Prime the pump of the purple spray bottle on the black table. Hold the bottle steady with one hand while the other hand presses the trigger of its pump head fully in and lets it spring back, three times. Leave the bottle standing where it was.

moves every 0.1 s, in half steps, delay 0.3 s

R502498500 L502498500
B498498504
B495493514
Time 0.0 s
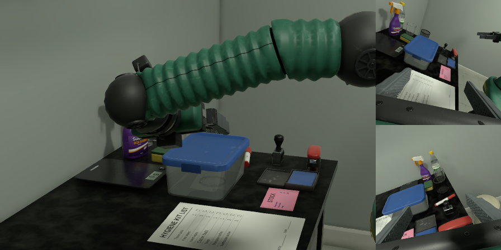C515 R604568618416540536543510590110e633499534 L501569497533541585594481473110e553522427

B490486527
B485480539
B481474550
R505500505 L505494505 B478469560
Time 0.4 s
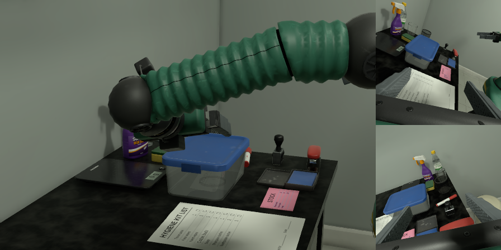C515 R602568618415540533540509591110e633499535 L502570494530541586595481476110e556522426

B475465567
B474463571
B474463573
B474464572
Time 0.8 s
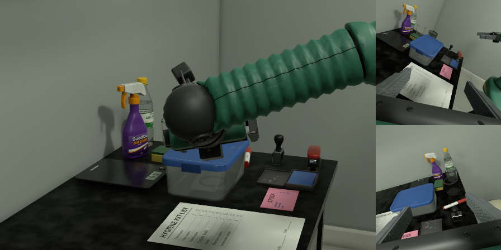C515 R591568621410540519524509597110e635499544 L513569483515541590598481492110e575522424

B475465568
B477468561
B481473553
B485479542
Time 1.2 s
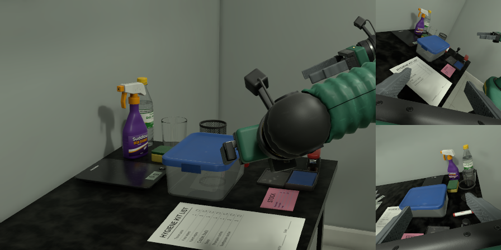C515 R576568623409540498502510600110e636499556 L530569470495541591597481514110e604522426

B488485530
B493492517
hold
hold
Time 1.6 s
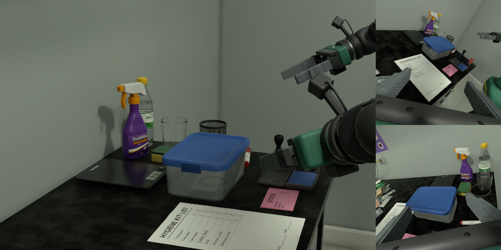C515 R565569622410540484487510599110e635499566 L543569465481541589594481529110e624522432

hold
hold
hold
hold
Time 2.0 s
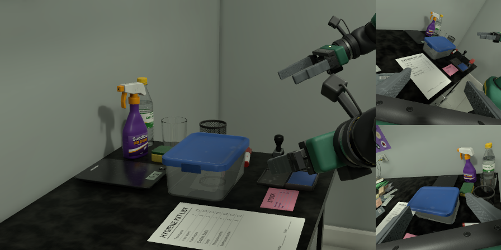C515 R564568621410540483486510598110e634499567 L544569463480541589593481530110e628522434

hold
hold
R478500504500506500500 L504492522499502504477
R451504509502514500500 L504486544497506507500
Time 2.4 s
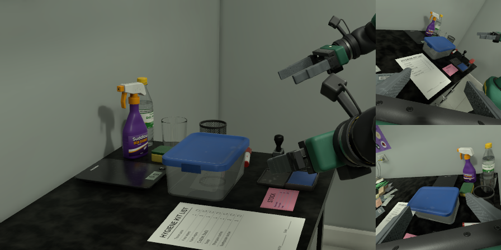C515 R564568621410540483486510598110e634499567 L545569463480541589593481530110e628522434

R430508515502520498500 L505484562494508509500
R418510517502524498500 L505482572494508511500
R410510519504526499500 L505478580492508512500
R408510519504526499500 L505476584492510512500
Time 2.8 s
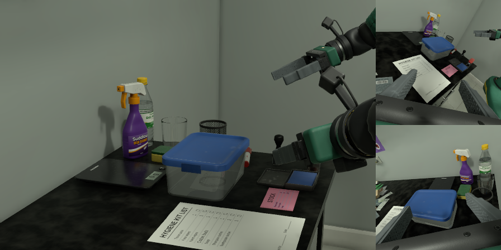C515 R557569623409541489492509599110e634499567 L545568469481542589595484528087e628520436

R408510519504528499500 L507476584492510514500
R408510517504528499500 L507478584492510514500
R408508517504528499500 L507478584492510512500
R408508517504528497500 L505478584494510511500
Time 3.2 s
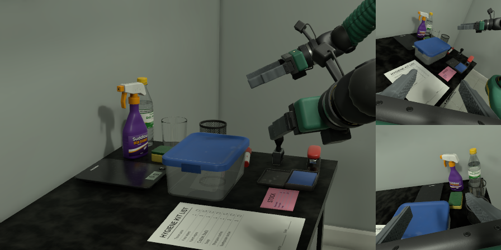C515 R537572627409542506510508599110e632499567 L546564487483545588597494522087e631514444

R408508517504528497500 L505478584494510513500
R413508516504526499500 L506478578494510513500
R439508509502520500500 L507482558496506509500
R464504505502514500500 L504488534497504507500
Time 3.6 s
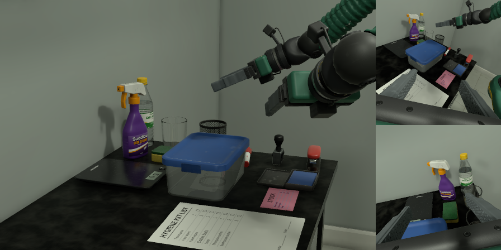C515 R516575631413543524529505596110e626500572 L546560505485548586599504515087e633510451

R474498503502510500500 L506490523497504505500
R476500502500508500500 L506490521499502504500
R476500504500508500500 L504490524499502504500
R474500505502508500500 L502492524499504504500
